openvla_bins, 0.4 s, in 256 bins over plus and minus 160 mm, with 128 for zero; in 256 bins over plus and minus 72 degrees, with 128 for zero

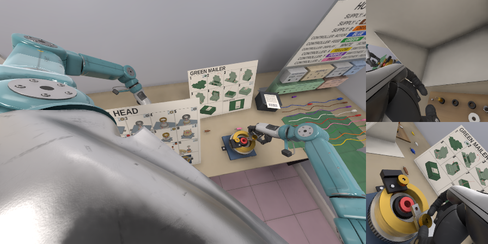R 368 81 625, 1 53 85, -57 -69 44, 11, tips 18 30 107, 17 69 107, 7 43 72. L -201 -54 701, 0 53 85, -75 -56 35, 11, tips 17 -28 107, 18 -66 107, 6 -44 74. Base. Head 39 58. Camera 674, 0 -53 -85

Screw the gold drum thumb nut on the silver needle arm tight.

127 128 128 128 142 151 21 128 128 127 129 124 126 128 128 126 128 128 128 128 128 128 31 128 128 128 128 128 128 128 128 128 128 128 128 128 128
